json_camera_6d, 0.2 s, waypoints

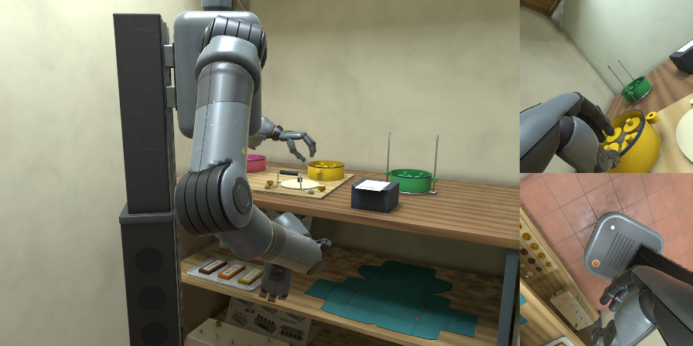R 52 261 1116, 1 15 99, -23 96 -14, 35, tips 17 21 124, 26 72 125, 6 73 124, -15 73 121. L 186 -68 1766, 51 86 7, -83 47 29, 21, tips 17 -28 123, 25 -65 124, 6 -65 125, -14 -66 121. Base. Camera 1244, -1 -98 -21
{"right": {"position": [0.052, 0.261, 1.116], "rotation": [0.973, 0.227, -0.042, -0.231, 0.962, -0.144], "gripper": 0.035, "thumb": [0.017, 0.021, 0.124], "index": [0.026, 0.072, 0.125], "middle": [0.006, 0.073, 0.124], "ring": [-0.015, 0.073, 0.121]}, "left": {"position": [0.186, -0.068, 1.766], "rotation": [-0.219, 0.208, -0.953, -0.831, 0.472, 0.294], "gripper": 0.021, "thumb": [0.017, -0.028, 0.123], "index": [0.025, -0.065, 0.124], "middle": [0.006, -0.065, 0.125], "ring": [-0.014, -0.066, 0.121]}, "base": [0.000, 0.000, 0.000]}

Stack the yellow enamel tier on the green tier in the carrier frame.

{"right": {"position": [0.052, 0.261, 1.116], "rotation": [0.973, 0.227, -0.042, -0.231, 0.962, -0.143], "gripper": 0.035, "thumb": [0.017, 0.021, 0.124], "index": [0.026, 0.072, 0.125], "middle": [0.006, 0.073, 0.124], "ring": [-0.015, 0.073, 0.121]}, "left": {"position": [0.187, -0.066, 1.767], "rotation": [-0.218, 0.208, -0.953, -0.831, 0.472, 0.293], "gripper": 0.021, "thumb": [0.017, -0.027, 0.123], "index": [0.025, -0.065, 0.124], "middle": [0.006, -0.065, 0.125], "ring": [-0.014, -0.066, 0.121]}, "base": [0.000, 0.000, 0.001]}
